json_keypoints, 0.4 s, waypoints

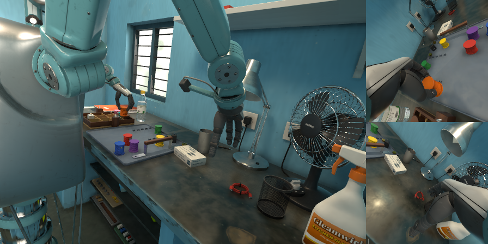R 302 -500 206, 0 0 -100, 100 0 0, 96, tips 15 -12 123, 21 106 124, 4 106 125. L 515 203 137, 2 -1 -100, -60 80 -2, 29, tips 15 -24 124, 21 -68 125, 4 -69 125. Base. Camera -135 -672 376, 79 56 -25, 60 -79 13
{"right": {"points": [301.9, -500.4, 325.7, 243.9, -500.3, 205.7, 359.9, -500.2, 205.7], "thumb": [15.0, -11.9, 123.1], "index": [21.2, 105.6, 124.3], "middle": [4.1, 106.2, 125.3]}, "left": {"points": [511.9, 204.1, 256.7, 499.9, 223.0, 136.2, 529.6, 183.6, 137.2], "thumb": [15.4, -24.0, 123.8], "index": [20.9, -68.0, 125.0], "middle": [3.9, -68.8, 125.1]}, "base": [0.0, 0.0, 0.000]}

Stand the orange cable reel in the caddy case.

{"right": {"points": [302.0, -500.3, 325.8, 244.0, -500.3, 205.8, 360.0, -500.3, 205.8]}, "left": {"points": [551.0, 362.6, 243.4, 545.7, 374.6, 122.9, 566.5, 346.9, 124.2], "thumb": [18.0, -48.7, 116.0], "index": [20.2, -51.1, 120.0], "middle": [4.3, -59.1, 121.9]}, "base": [0.0, 0.2, 0.000]}
